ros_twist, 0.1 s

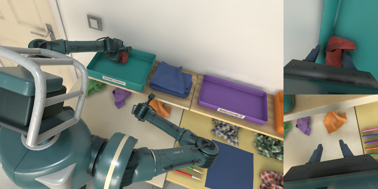R 436 -196 251, 51 3 -86, 5 -100 0, 55. L 707 56 366, 67 -1 -74, -74 -2 -67, 66. Base. Camera -127 -306 1167, 59 14 -80, 33 -94 7

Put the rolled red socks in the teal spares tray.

right_twist: {linear: {x: 0.000, y: 0.000, z: 0.000}, angular: {x: 0.00, y: 0.00, z: 0.00}}
right_gripper: {position: 0.055}
left_twist: {linear: {x: -0.045, y: -0.005, z: 0.018}, angular: {x: 0.00, y: 0.00, z: 0.00}}
left_gripper: {position: 0.066}
cmd_vel: {linear: {x: 0.000, y: 0.000}, angular: {z: 0.00}}
